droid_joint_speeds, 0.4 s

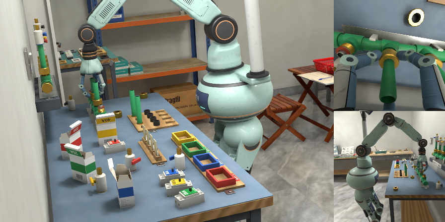R joints 5 38 91 0 46 -74, 550 -48 103, 1 -1 -100, 35 94 -1, 32, tips 0 -25 146, 20 13 146, -21 13 146. Torso joints 319. Base. Camera 714 1767 574, -24 -92 -30, -96 27 -8

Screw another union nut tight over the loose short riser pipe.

[0.00, 0.01, -0.01, 0.01, 0.01, 1.99, 0.88, 0.000, 0.000, 0.000, 0.003, 0.001, 0.001, -0.002, 0.003, 0.002, 0.000, 0.000, 0.000, 0.000]
